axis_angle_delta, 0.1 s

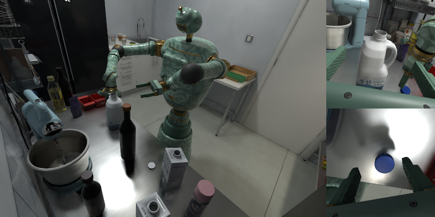R 504 -214 65, 0 0 -100, 42 -91 0, 70. L 427 -19 246, 90 -41 -14, -41 -91 0, 110. Base. Camera 908 593 655, -63 -55 -56, -71 70 11

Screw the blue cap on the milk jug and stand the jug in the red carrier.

right position: -0.3 -0.2 -0.4; rotation: -0.03 -1.00 0.00 0.5; gripper: 5.6
left position: 0.4 -0.1 -0.3; rotation: 0.02 0.47 0.88 1.1; gripper: 9.0
base: 0.0 0.0 0.0
